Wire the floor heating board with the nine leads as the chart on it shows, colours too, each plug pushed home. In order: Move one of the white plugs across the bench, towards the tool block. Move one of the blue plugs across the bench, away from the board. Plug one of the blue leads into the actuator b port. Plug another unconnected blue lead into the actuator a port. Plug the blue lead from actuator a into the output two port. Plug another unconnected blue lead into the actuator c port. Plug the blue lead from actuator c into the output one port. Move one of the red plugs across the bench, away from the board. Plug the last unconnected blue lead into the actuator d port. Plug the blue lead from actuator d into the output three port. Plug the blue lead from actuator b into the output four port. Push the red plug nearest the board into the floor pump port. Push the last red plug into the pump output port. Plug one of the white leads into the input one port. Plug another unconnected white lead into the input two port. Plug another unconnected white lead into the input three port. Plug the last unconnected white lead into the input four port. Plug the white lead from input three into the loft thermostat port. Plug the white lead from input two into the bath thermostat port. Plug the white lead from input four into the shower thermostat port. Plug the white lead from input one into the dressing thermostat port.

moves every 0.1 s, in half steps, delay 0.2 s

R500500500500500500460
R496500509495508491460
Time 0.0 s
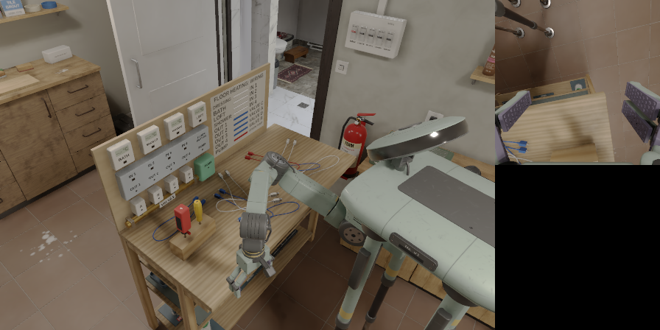C538 R500728406500600500421500439120e519687493

R491500524484520477460
R482502541473536465460
R475502549464548458460
R470502552458556455460
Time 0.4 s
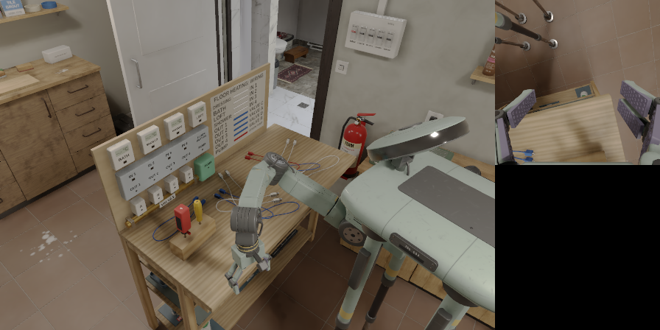C538 R498728411514598488413507452103e520694500

R466500552454560457460
R461498555452562458460
R459494556454564460460
R458488555454564460461
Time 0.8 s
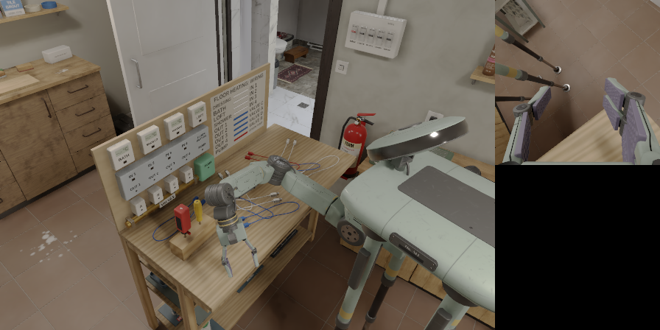C538 R492728421529582451404524484071e525707515

R460482554455562462500
R457476557453562463500
R458468559453560463500
R456460563449560460500
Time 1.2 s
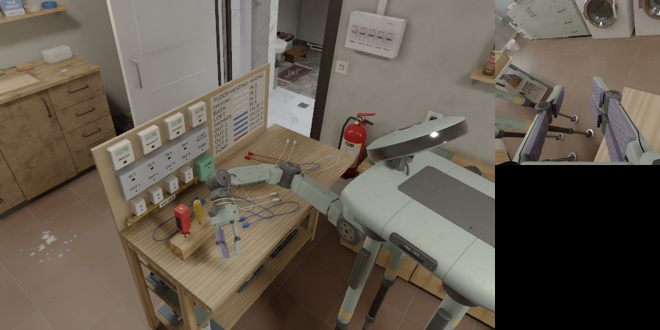C538 R482725434516550415416552515035e540727531

R456456567447556461500
R456454575445554458500
R456450579443552457500
R460450581441550458500
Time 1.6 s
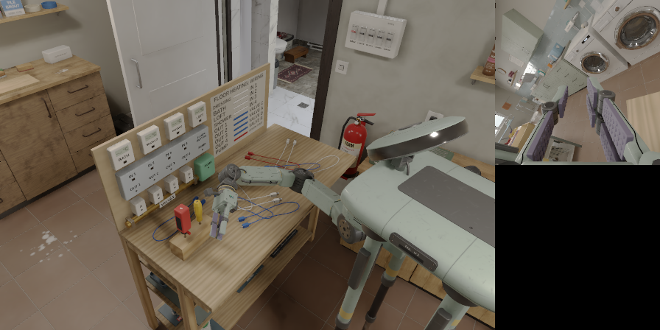C538 R472716449484513402446582520027e557742539

R461450588438548457500e573526513
R462454594436544458500e567514512
R465462595436540458500
R464470597434540458500
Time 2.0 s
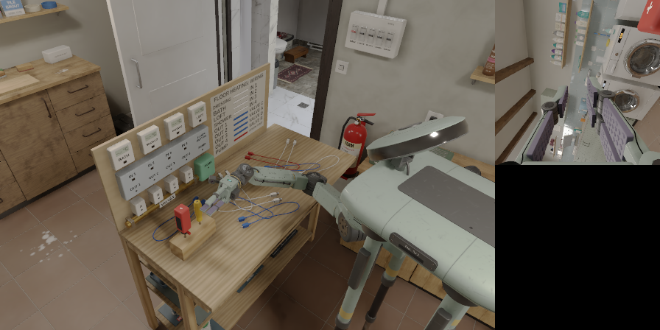C538 R462704470444479420483598486027e576751543

R465482599434538458500
R466498601434538458500
R464512602433538456500
R467528598434538455500
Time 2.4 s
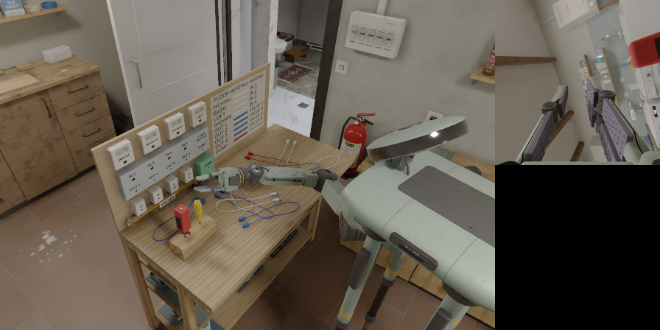C538 R455700489420470449502585447027e585748545

R468544600436540454500
R473562601438544453500
R480574597444546452500
R486582596447550450500
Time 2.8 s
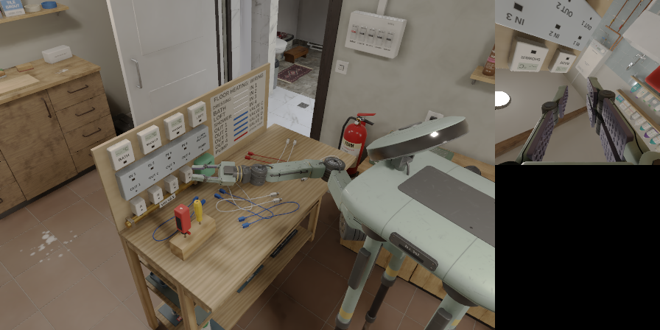C538 R448707512402485488503547412027e592734548

R495586595452552449500e475396494
R507584595458554448500
R520580602462558446500
R531566597464560447500
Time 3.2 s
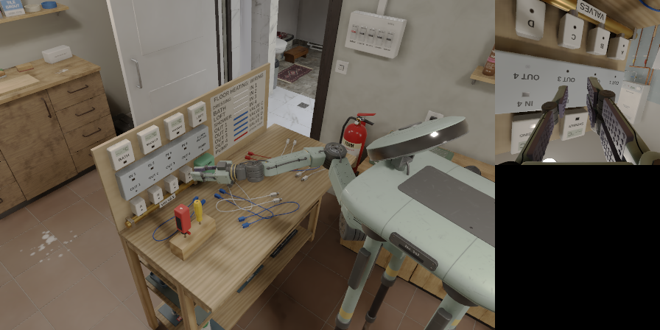C538 R446726534406524525478512403027e590716548

R540554597463562445500e441432474
R548540590462558446500e437452475
R555530591456558449500e431476478
R553530583451552457500e433502484
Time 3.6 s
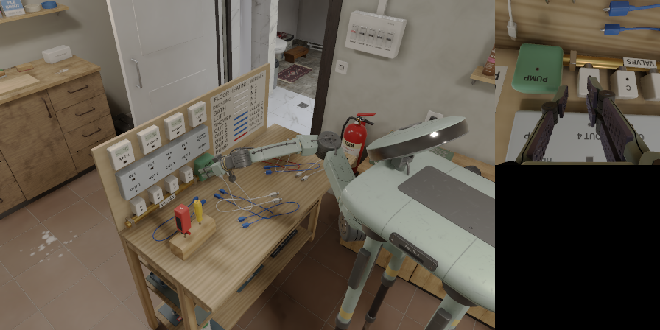C538 R454740556442567547439503421027e580699544

R551536575449544465500e438522490
R542542561458534476500e451534496
R529546541473520486500e469532499
R515534521487510494500e487520501
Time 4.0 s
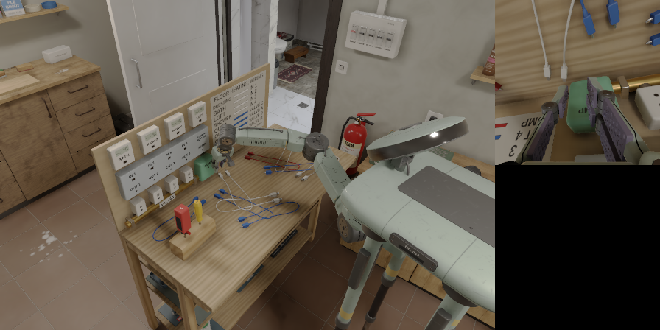C538 R466747574482593531415501447027e567698541

R505514509
hold
hold
hold
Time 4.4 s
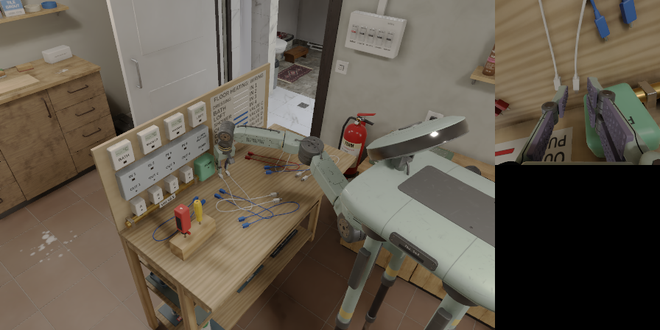C538 R469753578488597523412500453027e563703541

R499502503
R497520511500498500500
R493542520
R490552522500498500500
R492550521500498500500
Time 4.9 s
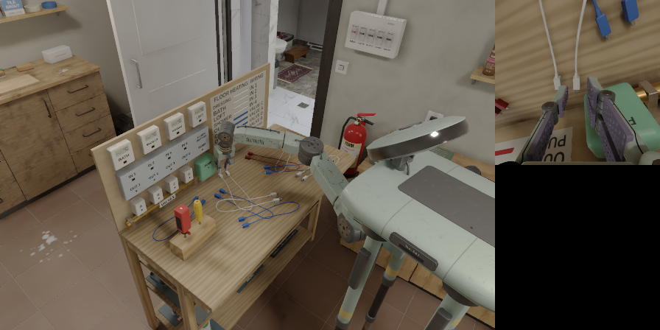C538 R468756579488597523412500453027e562706541

R496544514
R499538505e501514502
R500526500
R500512500501500502473
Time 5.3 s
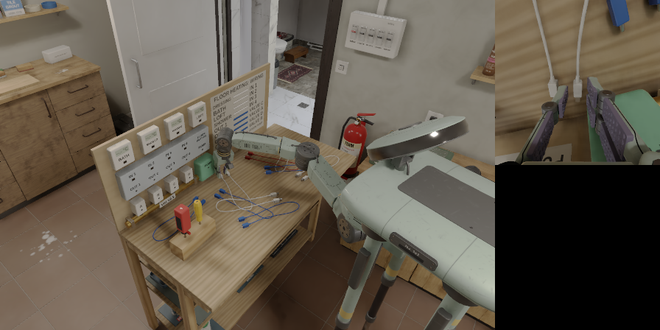C538 R467766583488597522412500452027e560711541

hold
hold
hold
hold
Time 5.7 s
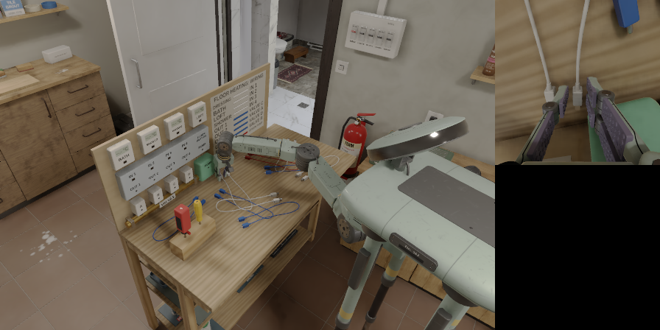C538 R467769583487597523412500452020e561712542

hold
R500496500
R502474499503500501500
R507446496506498503500
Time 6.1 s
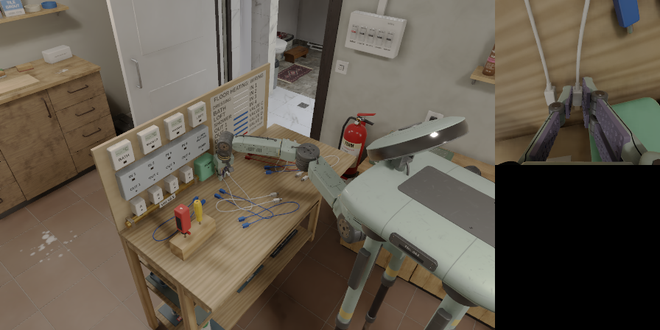C538 R467769583487597523412500452014e561712542

R524420493518498511500e557450511
R540404488528496516500e593434513
R555402487535492521500e616432509
R562402487543488526500e632446504
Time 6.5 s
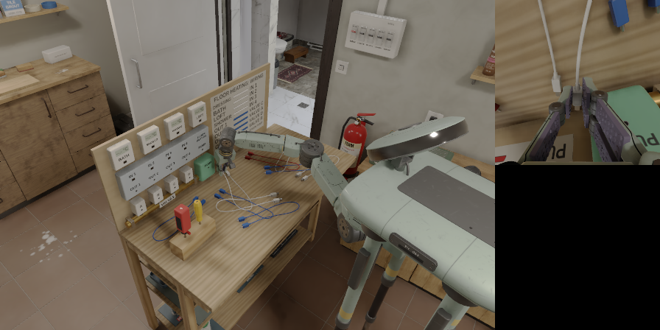C538 R470756582482593533413500451014e573702543

R565408488545486529500e634484503
R564406491547484533500e636498495
R563404493546482536500
R564400491547482537500
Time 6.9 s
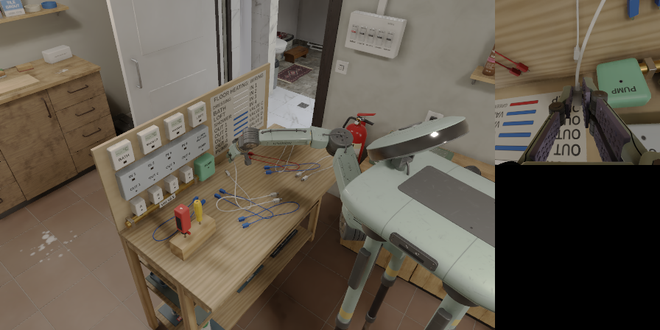C538 R482737579463575555417500444013e595695544

R559398491545482538500e624530474
R556392493544480539500e613546471
R548390491538478538500e597556471
R542386489535478535500e583556472
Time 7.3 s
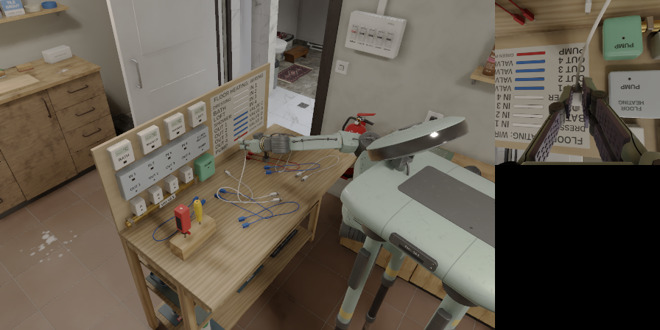C538 R496715577439539569425500433013e624698540

R534386487525478527500e560528472
R527386487516478519500e546492468
R522382482506476510500e538446457
R518384480502478503500e530408443
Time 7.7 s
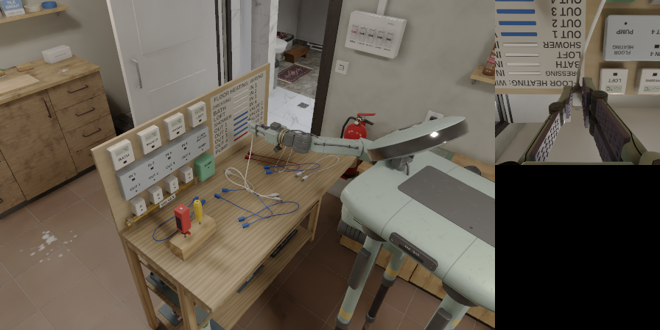C538 R506691574422506563437500422013e642706533

R515386478501478502500e522408443
R514392476501478502500e509450467
R516390472501480502500e495498503
R520390470500480500500e482518524
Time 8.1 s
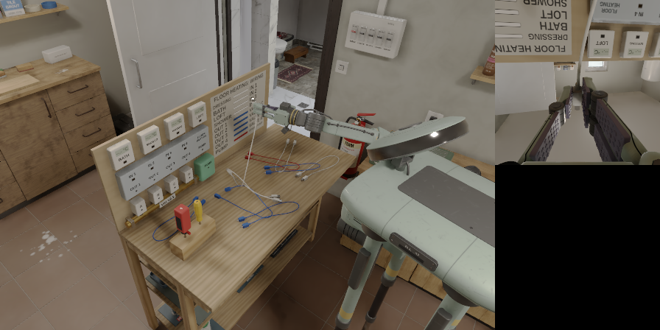C538 R510663568412501547453500412013e649688521

R522390466500478500500e472518532
R525392467500480500500e468508528
R531394466501482502500e466496522
R535396465501484502500e470484513
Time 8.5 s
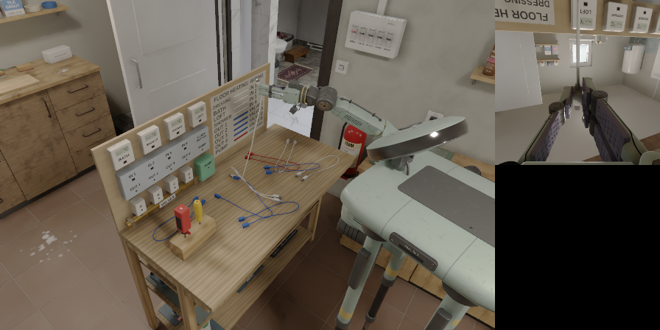C538 R514641563406501534466500406014e645691525

R541400467498486501500e472476507
R542406469500488500500e473470502
R536424474501490502500e479470496
R530442480500494500500
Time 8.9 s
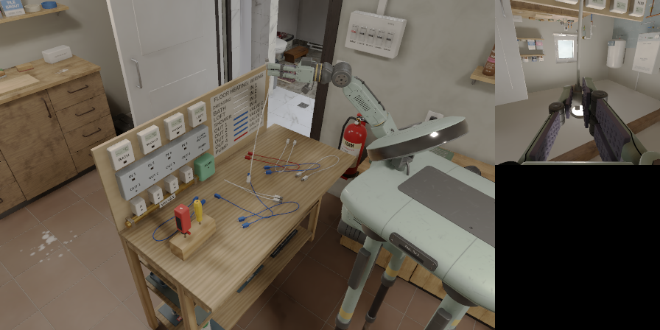C538 R523616554402501521479500402014e637685528

R517470490
hold
R499500503499500503500
hold
